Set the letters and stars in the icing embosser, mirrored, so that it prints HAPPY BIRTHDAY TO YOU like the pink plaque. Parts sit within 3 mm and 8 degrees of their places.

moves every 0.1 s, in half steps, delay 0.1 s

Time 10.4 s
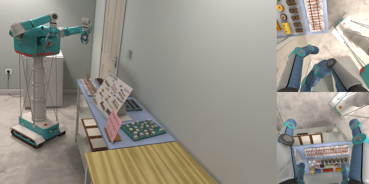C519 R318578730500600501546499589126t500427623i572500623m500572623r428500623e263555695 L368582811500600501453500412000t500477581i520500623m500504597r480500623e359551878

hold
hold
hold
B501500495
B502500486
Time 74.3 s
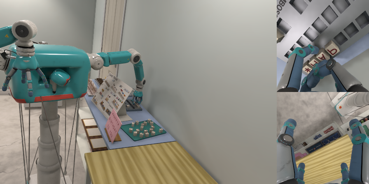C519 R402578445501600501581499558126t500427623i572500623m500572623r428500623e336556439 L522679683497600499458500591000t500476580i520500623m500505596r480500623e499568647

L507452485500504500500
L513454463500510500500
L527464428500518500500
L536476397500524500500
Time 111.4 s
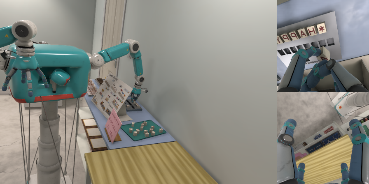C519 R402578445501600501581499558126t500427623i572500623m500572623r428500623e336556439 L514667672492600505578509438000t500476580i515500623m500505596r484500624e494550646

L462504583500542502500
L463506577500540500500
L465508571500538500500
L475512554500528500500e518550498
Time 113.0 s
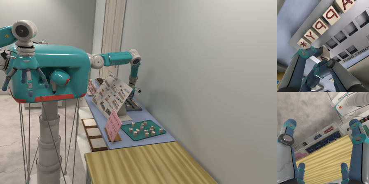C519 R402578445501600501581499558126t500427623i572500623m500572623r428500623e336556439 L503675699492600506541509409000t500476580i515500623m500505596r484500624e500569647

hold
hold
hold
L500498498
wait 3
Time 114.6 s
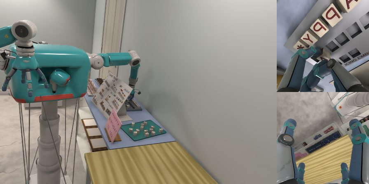C519 R402578445501600501581499558126t500427623i572500623m500572623r428500623e336556439 L503679699491599506541509409000t500476580i514500623m500505596r484500624e500572648

L500500500r506500499e495498508
L500500500i497500502r508500498
Li495500500r511500496
Li494500499r514500494
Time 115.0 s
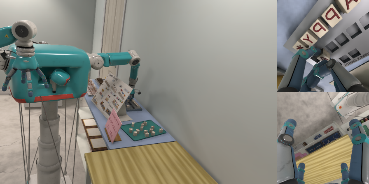C519 R401578445501600501581499558126t500427623i572500623m500572623r428500623e336556439 L503679698492599506541509409000t500476580i515500624m500505596r484500625e499572648

Li492500497r516500492
Li498500499r511500495
Li502500499r509500495
Li505500499r507500495
Li507500500r505500497
Li508500501r502500498
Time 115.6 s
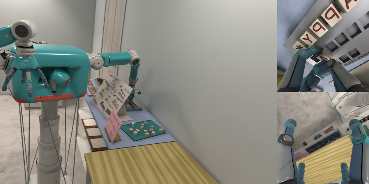C519 R401578445501600501581499558126t500427623i572500623m500572623r428500623e336556439 L502679698491599506541509409000t500476580i516500624m500505596r485500624e499572648

Li509500503r499500500
hold
Li501500502r497500502
Li499500502r497500503
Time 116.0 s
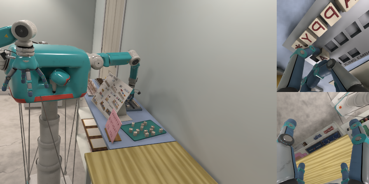C519 R401578445501600501581499558126t500427623i572500623m500572623r428500623e336556439 L502679698492599506541509409000t500476580i518500624m500505596r484500623e499572648

Li498500502r498500502
Li501500502
Li505500503r501500499
Li508500502
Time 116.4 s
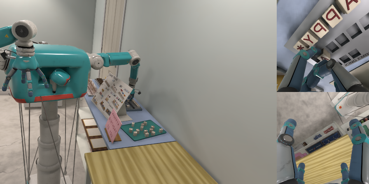C519 R402578445501600501581499558126t500427623i572500623m500572623r428500623e336556439 L503679699492599506541509409000t500476580i515500625m500505596r481500626e499571648

L498500500i512500502
L498484500
L500466498i511500501
L509454485498504500500i504500500
L519452466498508500500i497500498r499500499
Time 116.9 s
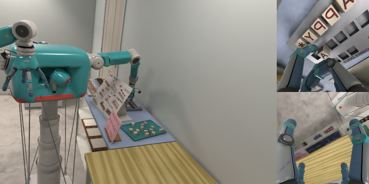C519 R402578445501600501581499558126t500427623i572500623m500572623r428500623e336556439 L503675698491599506541509409000t500476579i525500627m500505596r482500625e499568648

L540462435498516498500i494500497
L557476407498524498500r498500499
L563488387498528498500
L563494379498530498500
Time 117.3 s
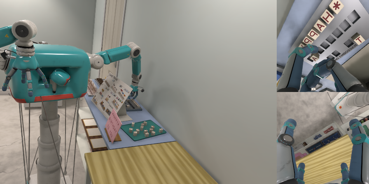C519 R402578445501600501581499558126t500427623i572500623m500572623r428500623e336556439 L511668684493600506530507405000t500476580i521500624m500505596r481500624e497554646

L560498375496530498500
L554498374496530498500
L548498372496530498500
L540498367496530498500
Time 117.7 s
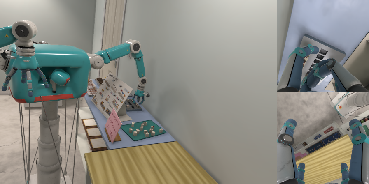C519 R402578445501600501581499558126t500427623i572500623m500572623r428500623e336556439 L524667657496600505508505400000t500476579i520500624m500505596r480500624e496549643

L533498364496530498500
L527498364496530498500
L518500365496530498500
L512502365496528498500
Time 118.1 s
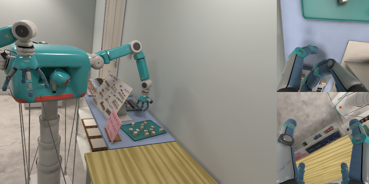C519 R402578445501600501581499558126t500427623i572500623m500572623r428500623e336556439 L532667627499600503484503401000t500476580i520500624m500505596r480500624e499552641

L510504374496526500500
L506508390496524500500
L503512426498516500500
L500514462498508500500
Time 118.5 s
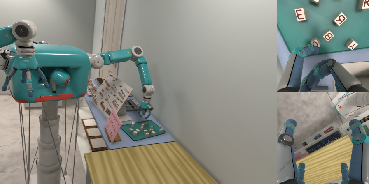C519 R402578445501600501581499558126t500427623i572500623m500572623r428500623e336556439 L534669600500600501465500406000t500476580i520500624m500505596r480500624e504563639

L499518486
L498522498
L498514502
hold
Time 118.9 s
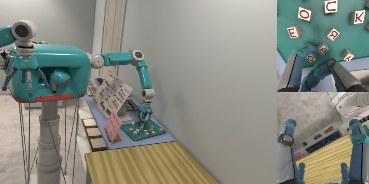C519 R402578445501600501581499558126t500427623i572500623m500572623r428500623e336556439 L534673594500600500461500408000t500476579i520500624m500505596r480500624e506569638

hold
hold
hold
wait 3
L500510502500498498500
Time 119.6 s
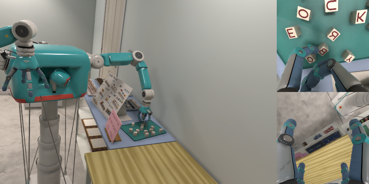C519 R402578445501600501581499558126t500427623i572500623m500572623r428500623e336556439 L534674594500600500461500408000t500476579i520500624m500505596r480500624e506570638

L500522502
L498526502500498500500
L500522502
L498512500
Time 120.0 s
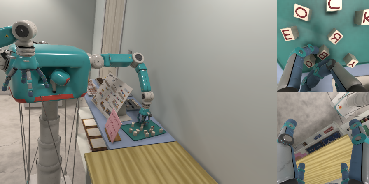C519 R402578445501600501581499558126t500427623i572500623m500572623r428500623e336556439 L534678594500600500463500407000t500476580i520500624m500505596r480500624e506573638

hold
L498498502
L500498502
Li491500500r508500500
hold
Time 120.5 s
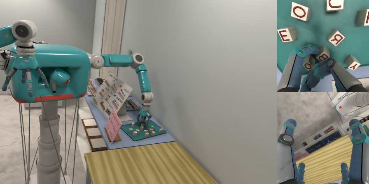C519 R402578445501600501581499558126t500427623i572500623m500572623r428500623e336556439 L534680594500600500463500407000t500476580i520500624m500505596r480500624e506575637

hold
Li496500499r504500499
Li495500498r506500498
Li492500496r508500496
Li491500495r511500495
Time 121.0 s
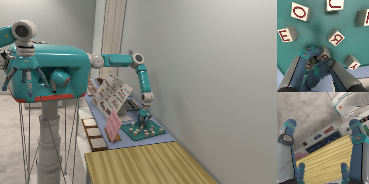C519 R402578445501600501581499558126t500427623i572500623m500572623r428500623e336556439 L534680594500600500463500407000t500476580i514500624m500505596r486500624e506575637

Li489500494r512500494
Li488500493r513500493
Li486500492r515500492
hold
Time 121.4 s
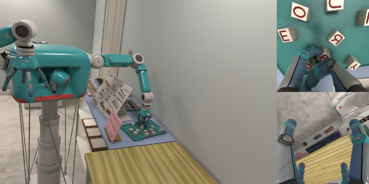C519 R402578445501600501581499558126t500427623i572500623m500572623r428500623e336556439 L534680594500600500463500407000t500476580i513500623m500505596r487500624e506575637

hold
L500478500
L500458500
L500448502
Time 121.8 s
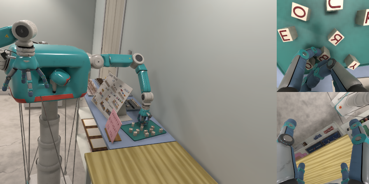C519 R402578445501600501581499558126t500427623i572500623m500572623r428500623e336556439 L534677594500600500463500407000t500476579i513500623m500505596r487500624e506571638

L497450506500494500500
L494462524500478500500
L490476545500458502500
L483488571500434502500
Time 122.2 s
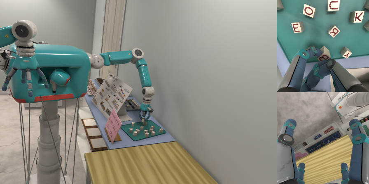C519 R402578445501600501581499558126t500427623i572500623m500572623r428500623e336556439 L534668596501600500470500405000t500476580i513500623m500505596r487500624e504564639

L480494591500416500500
L477496600498408500500
L477498600498406500500
L477498600500406502500
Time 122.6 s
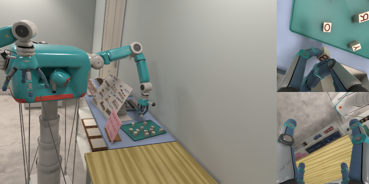C519 R402578445501600501581499558126t500427623i572500623m500572623r428500623e336556439 L529667615500600499528499404000t500476580i513500623m500505596r487500624e500553641

L477498600500406502500
L477498600500406500500
L475498600500406500500
L475498598500406500500
